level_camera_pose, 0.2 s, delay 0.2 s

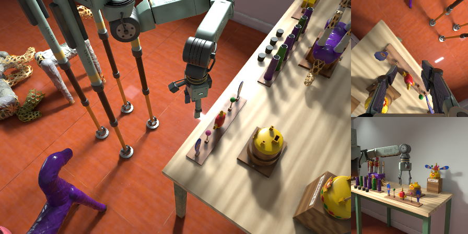R 50 699 498, 0 100 0, -27 0 96, 58. Base. Camera 882, -2 84 55, 100 2 0
R512675374500600500473500596058 B500500500

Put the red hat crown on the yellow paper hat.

R532682381500600500456500590058
